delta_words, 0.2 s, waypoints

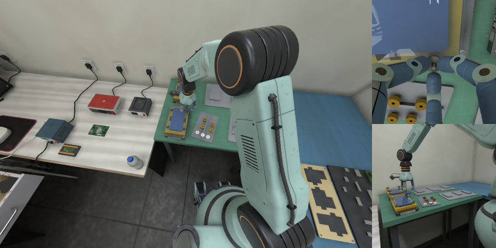R 8 617 449, 0 100 0, 66 0 75, 10, tips 0 -14 146, 11 7 146, -11 6 146. Base. Camera 1503, 0 87 49, 100 0 0

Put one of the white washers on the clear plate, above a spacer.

R right 0 open 10t500495500i505503501m496503501
